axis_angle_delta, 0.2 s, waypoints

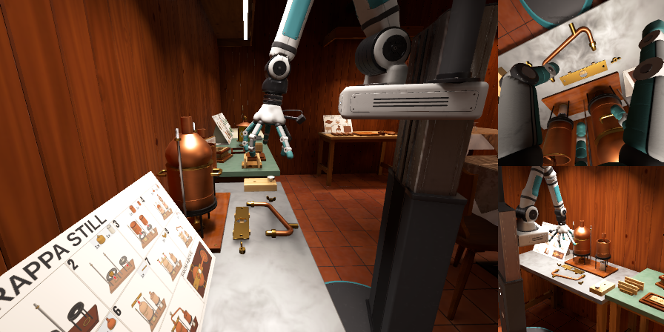R 386 138 275, 13 5 -99, 82 56 14, 112, tips 0 -65 147, 112 -36 130, 37 51 147, -37 51 147, -112 -36 130. Base. Camera 189 844 425, 33 -91 -26, -94 -34 -2

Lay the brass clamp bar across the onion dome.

position: 1.8 0.4 -5.3; rotation: -0.11 0.43 -0.90 5.2; gripper: 11.0; thumb: 0.0 0.1 0.0; index: 0.1 -0.1 -0.1; middle: 0.1 0.0 0.0; ring: -0.1 0.0 0.0; little: -0.1 0.0 -0.1
base: 0.0 0.0 0.0
